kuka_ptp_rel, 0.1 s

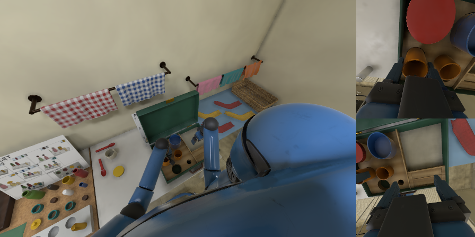R joints 30 -7 128 6 -112 -27, 396 -357 213, 17 0 -99, 0 -100 0, 94. L joints -45 16 81 -1 -96 45, 429 -107 100, 0 0 -100, 0 -100 0, 61. Torso joints 785. Base. Head -29 51. Camera 140 -37 925, 53 -31 -79, -49 -87 1

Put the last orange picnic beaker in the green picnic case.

L: PTP_REL {A1 0.02, A2 0.07, A3 -0.57, A4 0.00, A5 0.50, A6 -0.01}
L: GRIP(56.7)
